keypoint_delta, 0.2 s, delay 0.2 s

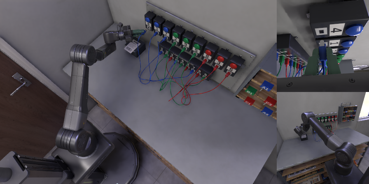R -79 890 861, 100 0 6, 0 -100 0, 13. Base. Camera 1145, -11 90 43, 99 12 0

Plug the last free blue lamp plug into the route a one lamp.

R513501515499487500499513499 B500500500
